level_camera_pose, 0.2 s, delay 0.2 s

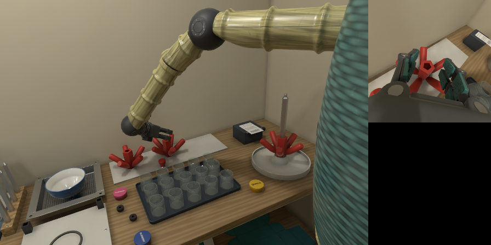R -152 530 1035, 42 58 70, 85 0 -52, 60. Camera 673, -4 42 91, 100 9 0
R462633509542558570585500448060

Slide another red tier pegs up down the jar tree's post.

R464643512
